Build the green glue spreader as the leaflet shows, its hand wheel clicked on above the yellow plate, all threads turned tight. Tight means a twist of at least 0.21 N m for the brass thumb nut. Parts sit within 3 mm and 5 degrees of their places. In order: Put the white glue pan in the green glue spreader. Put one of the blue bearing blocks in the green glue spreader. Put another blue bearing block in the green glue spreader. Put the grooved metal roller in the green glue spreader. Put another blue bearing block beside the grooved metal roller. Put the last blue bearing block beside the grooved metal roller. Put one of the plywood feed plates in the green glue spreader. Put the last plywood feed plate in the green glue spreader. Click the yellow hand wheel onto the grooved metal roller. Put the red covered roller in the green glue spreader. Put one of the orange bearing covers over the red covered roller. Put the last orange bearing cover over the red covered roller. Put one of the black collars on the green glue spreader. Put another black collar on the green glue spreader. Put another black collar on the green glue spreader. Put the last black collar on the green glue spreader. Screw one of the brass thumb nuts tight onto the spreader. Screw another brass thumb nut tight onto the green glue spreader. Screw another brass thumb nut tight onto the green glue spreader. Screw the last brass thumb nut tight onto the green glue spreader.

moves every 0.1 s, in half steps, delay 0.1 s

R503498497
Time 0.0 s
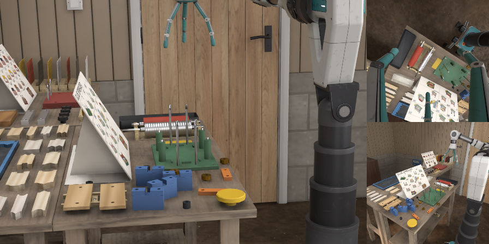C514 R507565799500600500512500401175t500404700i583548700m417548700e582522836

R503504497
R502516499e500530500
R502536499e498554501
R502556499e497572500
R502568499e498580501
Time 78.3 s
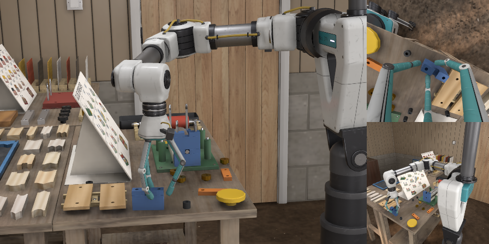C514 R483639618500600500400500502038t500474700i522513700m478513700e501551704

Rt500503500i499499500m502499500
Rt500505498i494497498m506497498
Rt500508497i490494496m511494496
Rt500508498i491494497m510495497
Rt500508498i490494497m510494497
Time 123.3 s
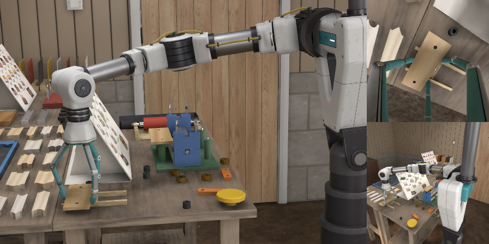C514 R434643633500600500600500508080t500450699i538524699m462524699e500557693

R549394502i498491500m503490499
R576388505i499491500m500490500
R597392508
R611396511
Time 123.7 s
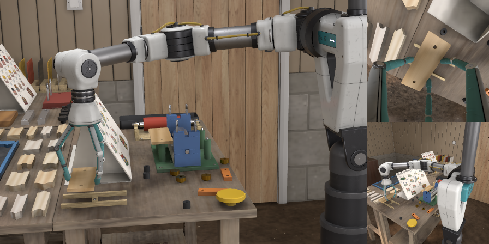C514 R441628634499600500600501508078t500450699i536524699m465523699e501550703

R617400514i500491500m501490499
R617406524500498497500
R618414537i501490499m500490499
R615426558
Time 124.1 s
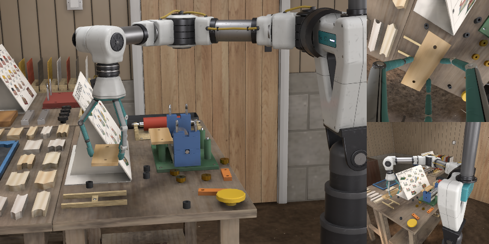C514 R458613637499600500600501508078t500449699i536523699m465523699e504543715

R611440578
R602458597e559484613
R594474612
R586486622
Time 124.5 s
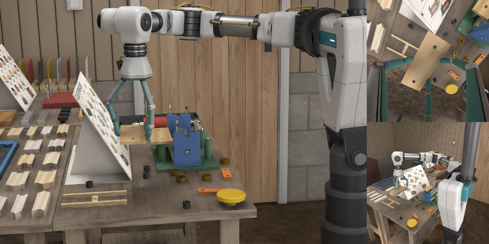C514 R474605649499600500600501508078t500449699i537523699m465523699e513540732

R581494626
R578496628502498499500
R577498627
R577496627
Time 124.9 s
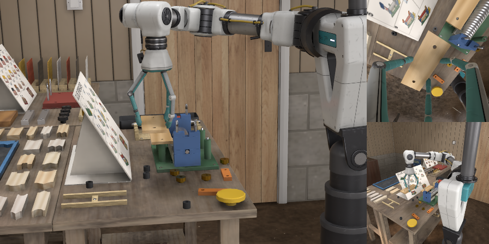C514 R487604669500600500600500509078t500449699i537523699m465523699e528541750

R577498627
R575498628
R577498630
R577496630
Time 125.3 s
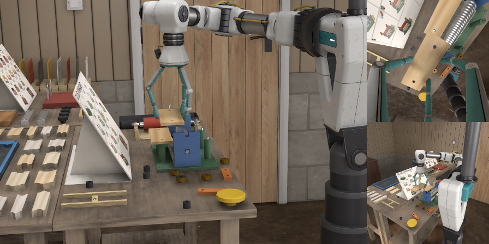C514 R498604689500600500600500509078t500449699i537523699m465523699e547543765

R575496628
R575496628
R573498628
R573508628
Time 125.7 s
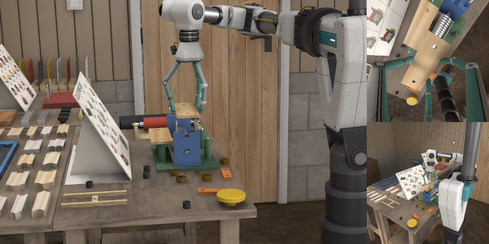C514 R510604709500600500600500509078t500449699i537523699m465523699e572544775

R570524619502498499500e659512523
R557558591e629512514
R540588558e590512506
R524596527
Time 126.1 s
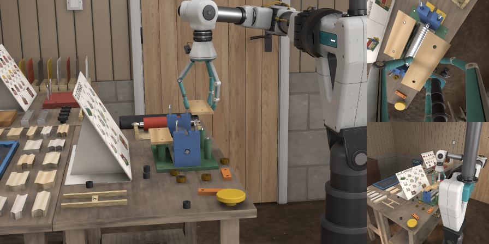C514 R520609727500600500599500510078t500449699i537523699m465523699e593545778

R514588509
R507566502
R504546499
R502526499
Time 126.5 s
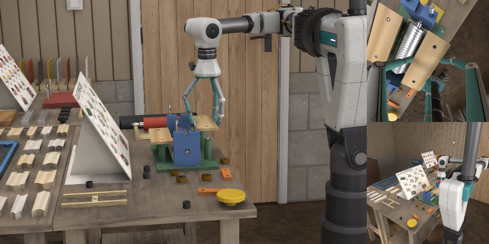C514 R522622729501600500599499510078t500449699i537523699m465523699e595545778

hold
hold
hold
hold
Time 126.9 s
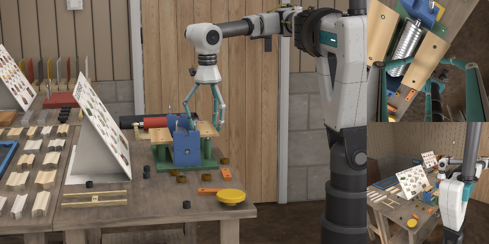C514 R522625729500600500599500510078t500449699i537523699m465523699e595545778

hold
R502496496
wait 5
R505500496
R505502496498500501500
R505506496
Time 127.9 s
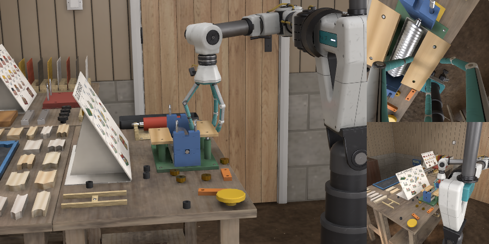C514 R522625729500600500599500510078t500449699i537523699m465523699e595545778

R503508497
R503510497
R502510499
R503510497
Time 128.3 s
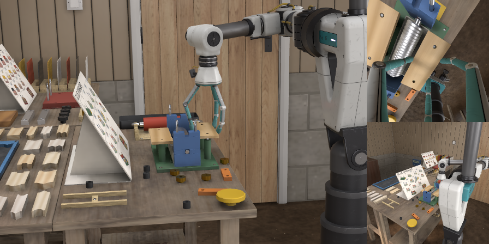C514 R522627729500600500599500510078t500449699i537523699m465523699e596545778

R503510497
R503510497
R503508497
hold
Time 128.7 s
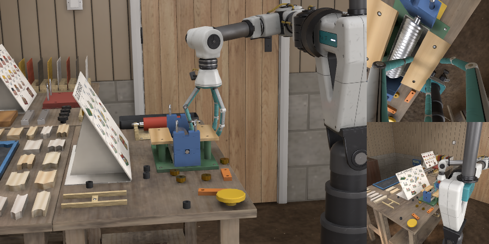C514 R522629729500600500599500510078t500449699i537523699m465523699e595545778

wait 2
Rt500507500i500496500m500495500
Rt500501500i500500501m500500501
Rt500499500i501500500m499500500
Rt500499500i502501500m498501500
Rt500498500i503501500m497501500
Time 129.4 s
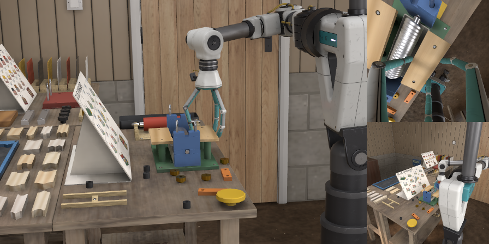C514 R522629729500600500599500510082t500446699i538524699m464524699e596545778

Rt500498500i503501500m497501500
Rt500492500i510505500m488505500
Rt500494500i510504500
Rt500497500
Rt500502500m497501500
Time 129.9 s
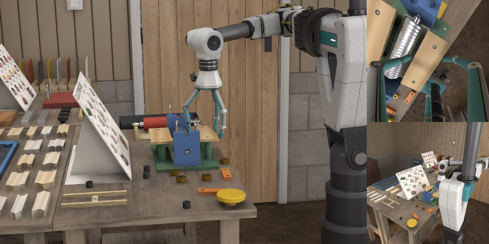C514 R522629729500600500599500510101t500440699i548528699m453529699e596545778

R502486499500498500500i502501500m498500500
R502462499499494498500m498500500
R500430500493486498500
R498398501487474498500e514504498
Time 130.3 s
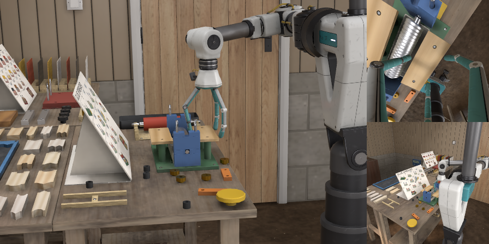C514 R522627729500600499599500512103t500442699i550529699m450529699e596545778

R497378497482460497500e513508499
R497370487476450497500
R498384462473444497500
R499408429472442498500
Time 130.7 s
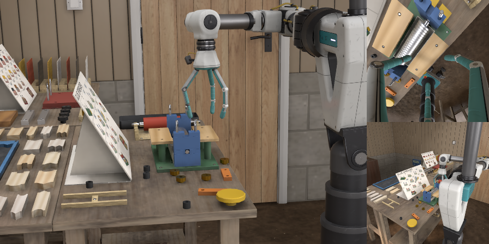C514 R521609728502599490595501532103t500442699i550529699m450529699e596546778

R499440399472442501500
R501468380473446503500
R500486370471448504500
R499496365473450505500
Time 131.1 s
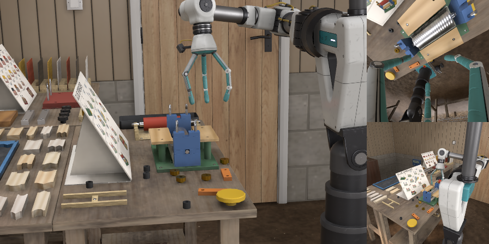C514 R521600712507597477581508558103t500442699i550529699m450529699e587545777

R496498362471452507500
R495500361471452510500
R495500361470454511500
R495500358470454511500
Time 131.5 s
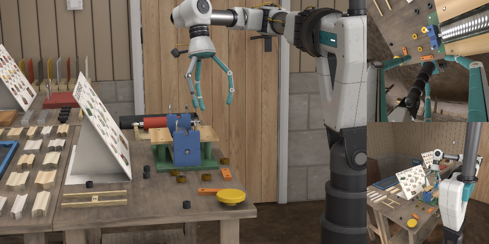C514 R520599691512593465563520575103t500442699i550529699m450529699e574545775

R495506358469454514500
R496514357468454515500e414502472
R499526357468456518500
R503538359466456519500
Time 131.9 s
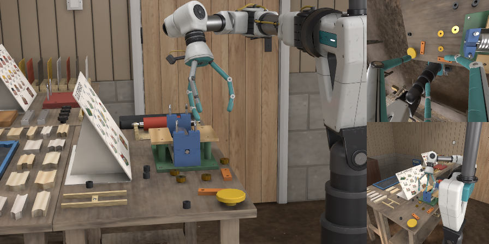C514 R519601668516588454540536584103t500442699i550529699m450529699e559545771

R507554363465458520500
R511568368465458520500
R521580375466460522500
R532588382466460525500
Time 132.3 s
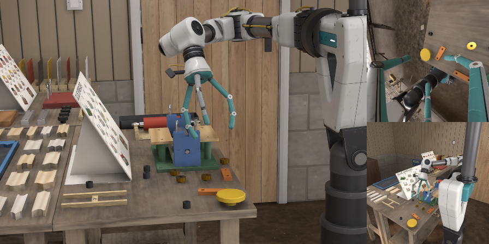C514 R520609646519580444516554583103t500442699i550529699m450529699e546550764

R544592387466462525500
R558592393466464525500
R556584406470470524500e469562468
R547568424475476520500
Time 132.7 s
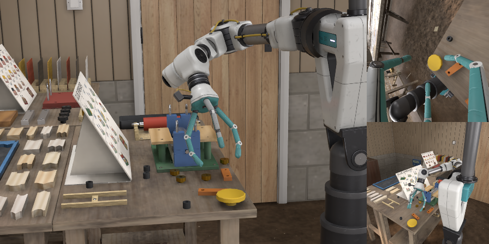C514 R526622628523572434492569572103t500442699i550529699m450529699e538560758

R532552445482484516500
R519540467489490509500
R508528482
R503516492497498503500
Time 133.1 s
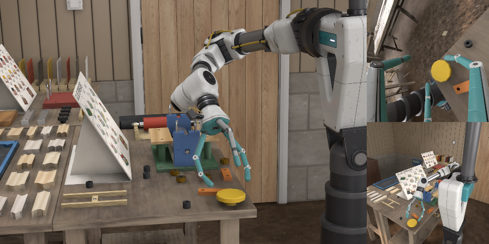C514 R531631620523567430480574564103t500442699i550529699m450529699e536565755

hold
R503502497
hold
hold
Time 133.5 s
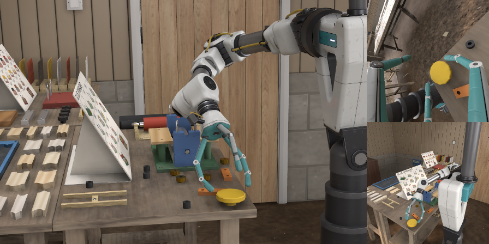C514 R531632619523567429479575563103t500442699i550529699m450529699e536566754

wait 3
R504498499
hold
hold
R502512499500504500500
R500526500502508499500
R501538502
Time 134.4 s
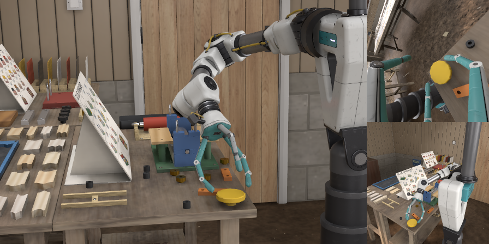C514 R531633619523567429480575563103t500442699i550529699m450529699e536567755

R503538500
R502528499
hold
hold
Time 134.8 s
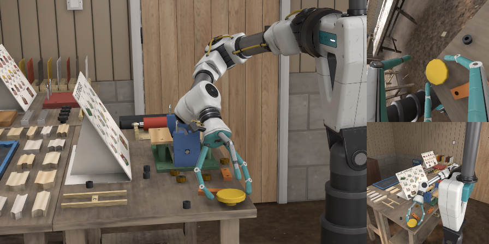C514 R531639619521567429482574564103t500442699i550529699m450529699e537569754

Rt500503500i497498500m503498500
Rt500509500i492495500m508496500
Rt500512500i489494500m511494500
R503498497t500512500i489494500m511494500
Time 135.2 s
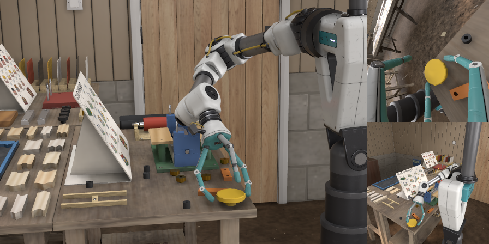C514 R531639620521567429482574564091t500448699i545526699m455526699e537569754

Rt500512500i500500501m504498500
Rt500512500i501501500m499501500
Rt500512500i500501500
Rt500501499i492496499m507497499
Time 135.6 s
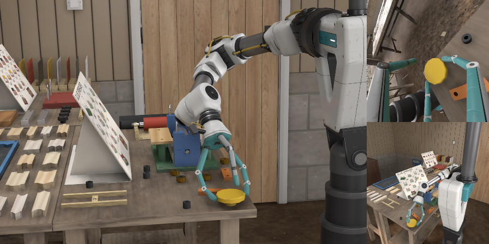C514 R531639619521567429482574564078t500464700i544525700m457524699e537569754

Rt500504498i483491498m517491498
Rt500510497i475486496m526486496
Rt500514497i473487495m527486495
Rt500509498
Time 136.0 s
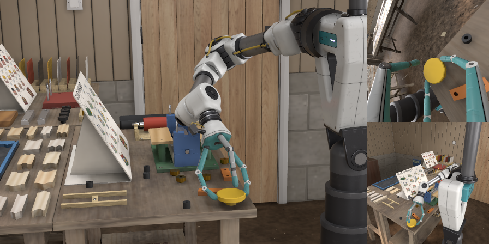C514 R531639619521567429482574564064t500474697i542517699m459517699e537569754

Rt500503499
hold
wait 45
R500478497500506497500
R494458502503514492500
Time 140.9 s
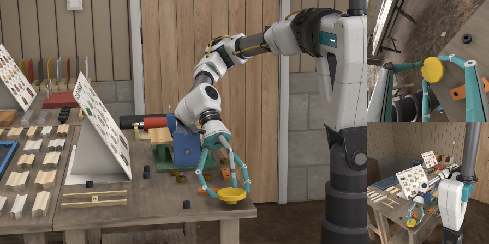C514 R531639619521567429482574564059t500479695i542515699m459514699e537569754

R476442518505530482500
R456440538506544471500
R438444557507554462500
R428448569506558458500e561454551
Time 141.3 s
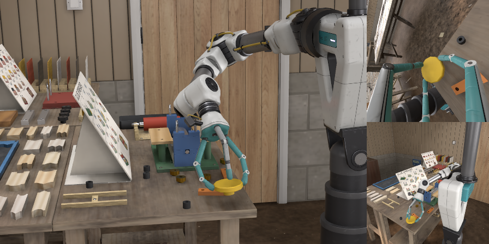C514 R525631624516567427505573568059t500479695i542515699m459514699e541564759

R429448576504560456500
R434448579504562456500
R447450582503562455500
R458450582501562456500
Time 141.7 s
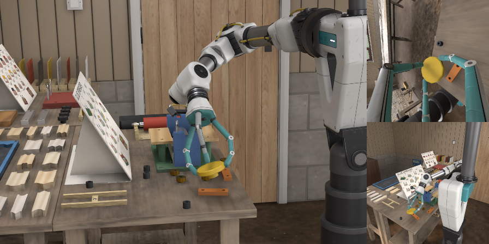C514 R515624635508566425538567563059t500479695i542515699m459514699e551557766

R465450581500560455500
R469450580497560454500
R472448578494560454500
R474448576494560454500
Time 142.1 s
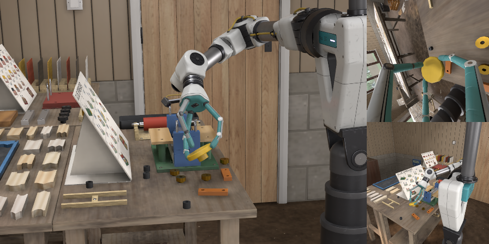C514 R507615649498564423575552542059t500479695i542515699m459514699e564552772

R477450576492558454500
R478450575492558454500
R477452574489558454500
R478454572489558454500
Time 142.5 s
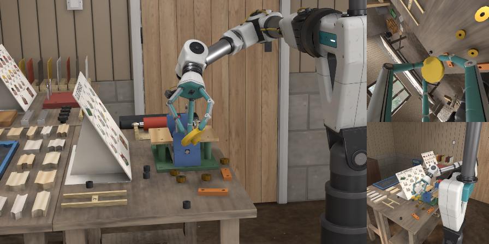C514 R503609660491563423592535517059t500479695i542515699m460514699e576548776

R478458572486558454500
R478462572485558452500
R478468572482556452500
R478472572480556453500
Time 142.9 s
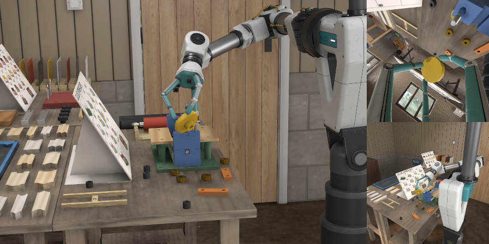C514 R499603671482560422598510485059t500479695i542515699m460513699e587544777

R477476571480556453500
R479480569479556455500e555490502
R479486569477554453500
R477490568476554455500
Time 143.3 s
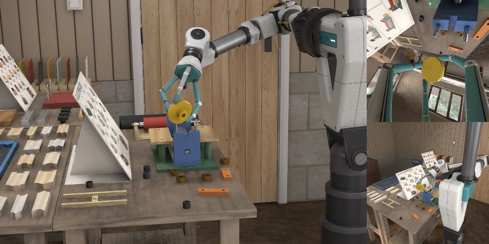C514 R495599683473557423588483457059t500479695i542515699m460513699e595542778

R474494571473552454500
R472496568473550457500
R473498561477542465500
R480498547482532473500
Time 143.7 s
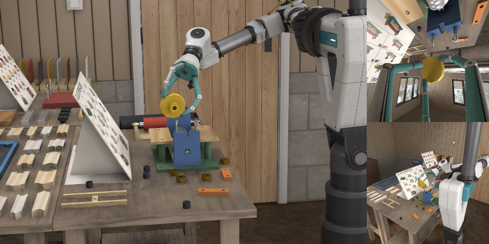C514 R490598694465554423566456439059t500479695i542515699m460513699e599541777

R488498529490520482500
hold
hold
hold
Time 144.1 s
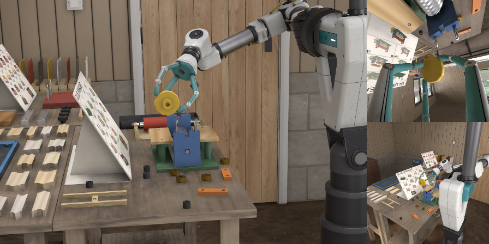C514 R488598699462553424554446436059t500479695i542515699m460513699e600540777

hold
hold
hold
B496495500
B489485500
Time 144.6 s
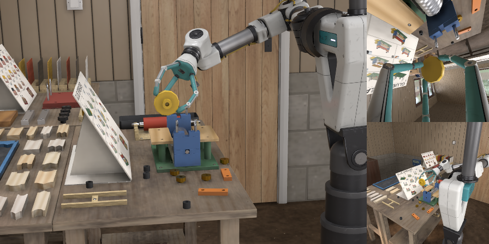C514 R488598699462553424554446435059t500479695i542515699m460513699e601540778

B481472500
R504498510498500501500 B473461500
B467453500
B464449500
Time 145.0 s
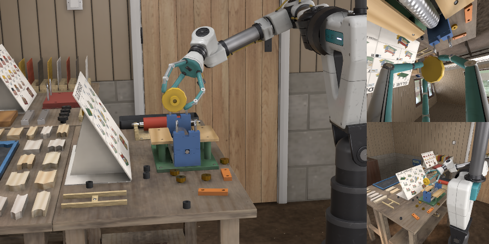C514 R496598714462553424554446435059t500479695i542515699m460513699e609540793

B463448500
B464450500
B467456500
B473464500
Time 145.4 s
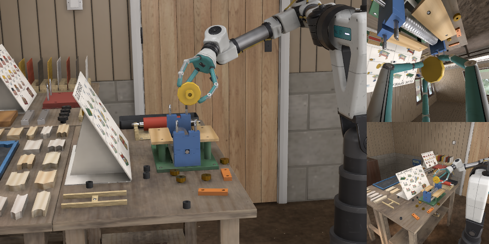C514 R508598738462552424555446436059t500479695i542515699m460513699e621540815

B481474500
B489485500
R501496489
hold
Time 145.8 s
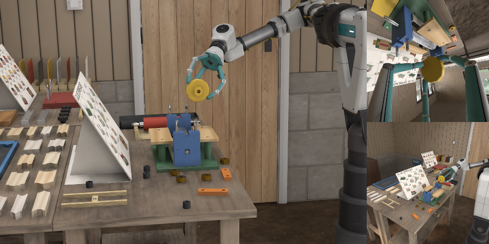C514 R513598746462552424555446436059t500479695i542515699m460513699e625540823

hold
hold
hold
hold
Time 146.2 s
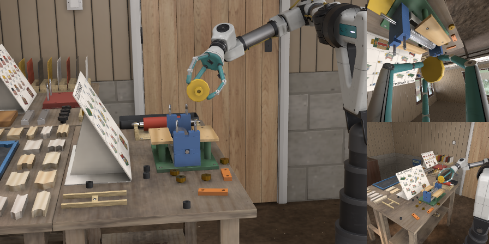C514 R513598744462553424555446436059t500479695i542515699m460513699e625540823

hold
hold
hold
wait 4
R492498518
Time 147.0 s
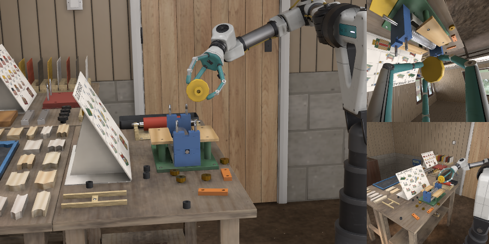C514 R512598745462552424555446436059t500479695i542515699m460513699e625540823

R479500543
R460504575
R447506597
R439510612
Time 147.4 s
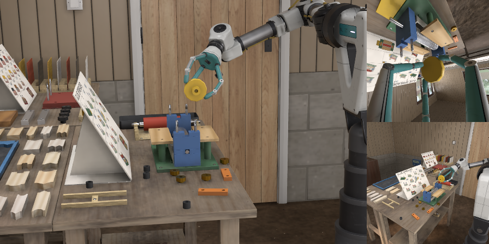C514 R509599752462553424555446436059t500479695i542515699m460513699e622541823

R436516618
R439534615
R445558604
R460588578
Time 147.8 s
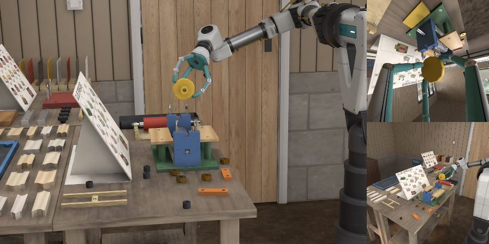C514 R499603770462552424555446436059t500479695i542515699m460513699e613544823

R473612554
R487626528
R495628512
R500612503
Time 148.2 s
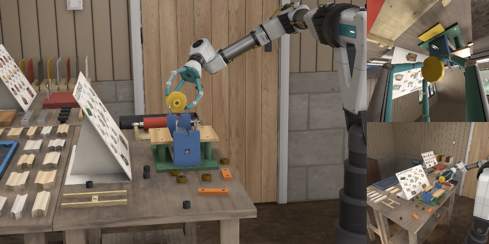C514 R494620779462552423555446436059t500479695i542515699m460513699e604548822

R503590500
R503562495
R505540493
R503520492
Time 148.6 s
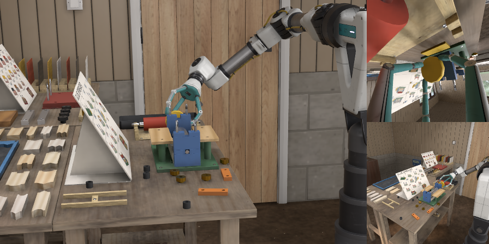C514 R494634779462552424555446436059t500479695i542515699m460513699e600551821

R503508495
hold
hold
hold
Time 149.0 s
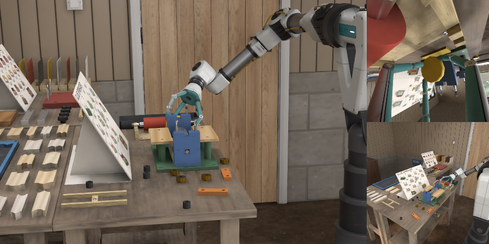C514 R494636779462552424555446436059t500479695i542515699m460513699e600552821

hold
hold
hold
R502494499
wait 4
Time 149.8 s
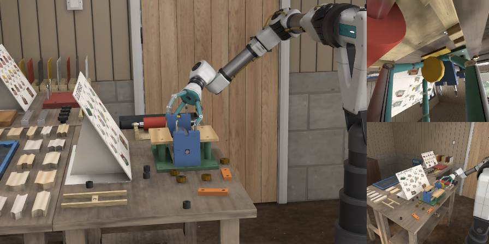C514 R494636779462552424555446436059t500479695i542515699m460513699e600551821

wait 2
R505496496
hold
R506496492
R505496488
R504496486
R504496486
